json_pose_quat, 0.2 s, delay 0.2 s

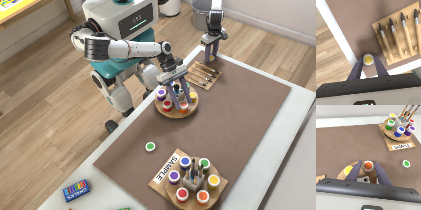R 521 -87 858, 60 -13 -79, -20 -98 1, 52. L 371 299 784, 0 0 -100, -12 -99 0, 42. Base. Camera 1004 -636 1790, -47 39 -79, 70 72 -6
{"right": {"position": [0.521, -0.087, 0.858], "rotation": [0.036, 0.940, -0.095, 0.324], "gripper": 0.052}, "left": {"position": [0.371, 0.299, 0.784], "rotation": [0.001, -0.998, 0.062, 0.001], "gripper": 0.042}, "base": [0.000, 0.000, 0.000]}

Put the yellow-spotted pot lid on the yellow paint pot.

{"right": {"position": [0.522, -0.103, 0.881], "rotation": [0.029, 0.950, -0.088, 0.297]}, "left": {"position": [0.380, 0.279, 0.809], "rotation": [0.004, -0.998, 0.058, -0.001], "gripper": 0.032}}
